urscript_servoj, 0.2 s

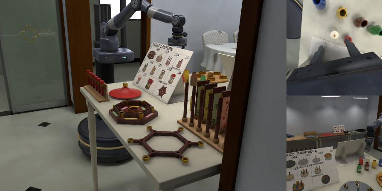R joints -29 64 38 0 77 74, 621 306 176, 0 0 -100, 72 70 0, 64. Torso joints 541. Base. Camera 2077 -472 483, -88 33 -33, 35 94 1
servoj([-0.4994, 1.1206, 0.6661, -0.0040, 1.3525, 1.2984])
rq_move(106)
set_torso([0.541])
set_base([0.000, 0.000, 0.0000])

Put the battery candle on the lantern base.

servoj([-0.4983, 1.1428, 0.6914, -0.0037, 1.3017, 1.2966])
